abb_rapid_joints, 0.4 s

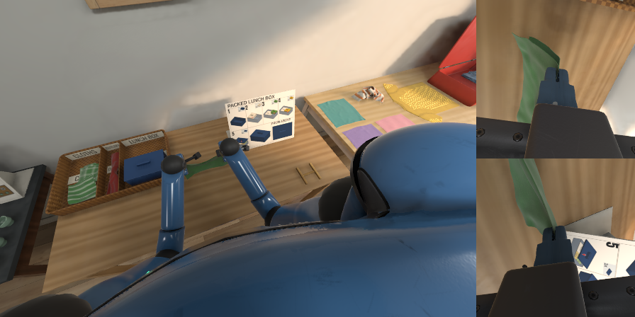R joints -16 5 112 -8 -88 -76, 546 -116 908, 50 0 -87, 87 0 50, 2. L joints -19 5 111 -9 -88 107, 544 98 907, 50 0 -87, 87 0 50, 2. Torso joints 686. Base. Camera 94 -24 1597, 49 -18 -85, -35 -94 0
T_ROB_R: MoveAbsJ [-15.7,5.0,111.8,-7.6,-87.8,-75.8], vmax, fine, tool0;
T_ROB_R: g_MoveTo 2.0;
T_ROB_L: MoveAbsJ [-18.6,5.5,111.0,-9.4,-88.0,106.7], vmax, fine, tool0;
T_ROB_L: g_MoveTo 2.0;
Set_torso [686.0];
Set_base [0.0,0.0,0.0];

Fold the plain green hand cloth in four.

T_ROB_R: MoveAbsJ [-16.2,2.7,112.2,-8.6,-83.8,-75.1], vmax, fine, tool0;
T_ROB_R: g_MoveTo 0.0;
T_ROB_L: MoveAbsJ [-19.1,3.1,111.5,-10.3,-84.0,107.6], vmax, fine, tool0;
T_ROB_L: g_MoveTo 0.0;
Set_base [0.2,-0.1,0.0];
